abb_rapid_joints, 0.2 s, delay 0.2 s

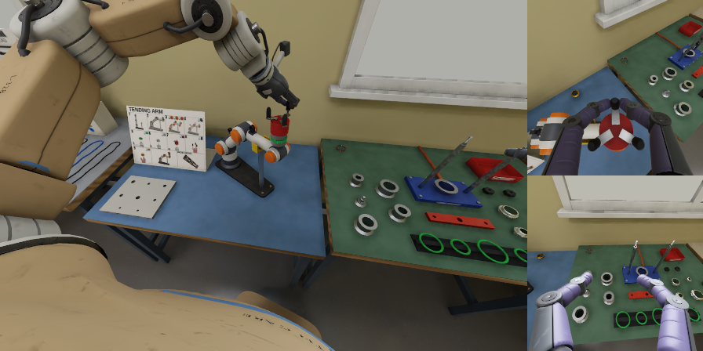R joints 140 65 -125 120 -45 -18 -139, 530 -341 447, 85 15 -51, 17 -99 0, 66, tips 0 -42 146, 0 41 147. L joints 113 32 -91 91 -65 -10 -140, 584 174 428, 67 -24 -70, -34 -94 0, 9, tips 0 13 146, 0 -13 147. Torso joints 546. Base. Head 24 47. Camera 92 32 663, 62 28 -73, 41 -91 0
T_ROB_R: MoveAbsJ [140.0,64.6,-125.4,120.2,-45.0,-18.5,-139.2], vmax, fine, tool0;
T_ROB_R: g_MoveTo 66.2;
T_ROB_R: Set_thumb [0.0,-41.7,146.1];
T_ROB_R: Set_index [0.0,41.1,146.8];
T_ROB_L: MoveAbsJ [113.0,32.1,-91.4,91.0,-65.2,-10.3,-139.9], vmax, fine, tool0;
T_ROB_L: g_MoveTo 8.7;
T_ROB_L: Set_thumb [0.0,12.7,146.1];
T_ROB_L: Set_index [0.0,-12.6,146.7];
Set_torso [545.9];
Set_base [0.0,0.0,0.0];
Set_head [24.1,46.9];

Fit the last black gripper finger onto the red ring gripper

T_ROB_R: g_MoveTo 66.4;
T_ROB_R: Set_thumb [0.0,-42.3,146.1];
T_ROB_R: Set_index [0.0,41.3,146.8];
T_ROB_L: MoveAbsJ [112.1,32.4,-91.6,91.8,-64.4,-11.2,-139.9], vmax, fine, tool0;
T_ROB_L: g_MoveTo 0.0;
T_ROB_L: Set_thumb [0.0,3.2,142.2];
T_ROB_L: Set_index [0.0,1.4,140.6];
